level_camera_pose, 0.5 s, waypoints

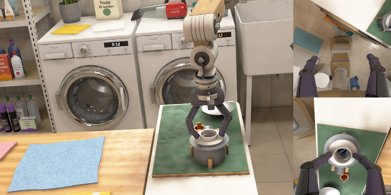R 109 615 1074, 0 100 0, -100 0 2, 53, tips 0 -35 146, 0 35 146. L 336 419 845, 0 100 0, -41 0 91, 126, tips 0 75 146, 0 -74 147. Base. Camera 711, -5 41 91, 99 11 0
R527654518500600500400500502053t500500500i500500500 L584605461500600500459500591126t500500500i500500500 B500500500

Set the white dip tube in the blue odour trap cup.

R527653519500600500413500452057t500499500i500502500
